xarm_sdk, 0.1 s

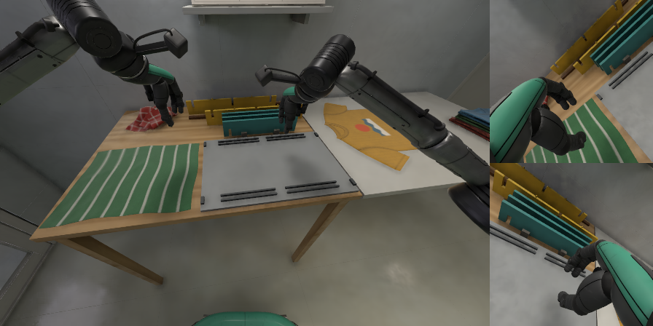R 613 -119 937, 8 1 -100, 100 -1 8, 32, tips 15 23 124, 24 70 126, 6 69 125, -10 40 66, -21 39 60. L 576 184 987, 4 1 -100, -100 2 -4, 46, tips 15 -18 124, 23 -79 125, 6 -79 125, -10 -40 66, -21 -39 59. Base. Head 0 31. Camera 194 0 1198, 70 0 -71, 0 -100 0
right.set_servo_cartesian([613.3, -119.3, 937.3, 175.4, -0.4, 89.4])
right.set_gripper_position(282)
right.move_thumb(15.2, 22.8, 124.5)
right.move_index(23.8, 69.9, 125.6)
right.move_middle(6.0, 69.4, 125.5)
right.move_ring(-9.7, 40.2, 66.2)
right.move_little(-21.4, 39.2, 59.8)
left.set_servo_cartesian([576.0, 183.7, 987.5, -177.8, 0.3, -91.1])
left.set_gripper_position(407)
left.move_thumb(15.3, -17.9, 124.0)
left.move_index(23.2, -78.5, 125.2)
left.move_middle(5.8, -79.1, 124.6)
left.move_ring(-9.6, -40.3, 65.7)
left.move_little(-21.0, -39.2, 59.1)
base.move(0.0, 0.0, 0.0)
head.move(0.1, 31.5)

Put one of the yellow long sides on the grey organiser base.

right.set_servo_cartesian([613.3, -119.6, 937.7, 175.3, -0.4, 89.4])
right.set_gripper_position(252)
right.move_thumb(15.2, 23.7, 124.4)
right.move_index(23.9, 67.5, 125.7)
right.move_middle(6.0, 67.8, 125.5)
right.move_ring(-9.8, 40.4, 66.5)
right.move_little(-21.3, 39.6, 60.7)
left.set_servo_cartesian([601.3, 162.4, 948.3, -176.4, 0.3, -91.0])
left.set_gripper_position(361)
left.move_thumb(15.4, -17.5, 124.3)
left.move_index(23.2, -72.0, 124.7)
left.move_middle(6.8, -72.8, 125.1)
left.move_ring(-10.5, -40.3, 66.1)
left.move_little(-21.4, -39.2, 59.5)
head.move(0.0, 31.3)
